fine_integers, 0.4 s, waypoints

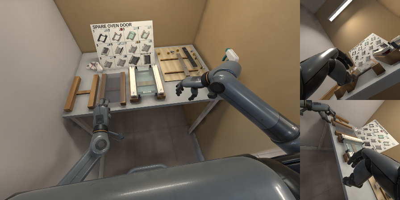R 448 -240 98, 0 0 -100, 71 71 0, 43, tips 17 17 124, 26 76 125, 6 77 125, -15 76 121. L 481 172 37, 81 2 -58, -58 -2 -81, 26, tips 17 -26 124, 25 -68 125, 6 -68 125, -13 -40 67. Base. Camera 120 -11 569, 57 -8 -82, -14 -99 0
44833,-23990,9818,-12012,-29006,69,4318,1705,1690,12350,2623,7644,12457,560,7672,12467,-1523,7644,12095,48130,17167,3747,-16701,16220,-8425,2622,1650,-2561,12350,2545,-6823,12487,560,-6842,12503,-1309,-4006,6680,0,0,0

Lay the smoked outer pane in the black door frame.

44911,-23976,9779,-12010,-29000,76,4305,1702,1721,12347,2590,7595,12456,560,7690,12463,-1472,7585,12088,49565,16349,261,-16488,16546,-8446,2561,1658,-2559,12349,2516,-6822,12484,560,-6838,12499,-1311,-4006,6687,-17,1,0
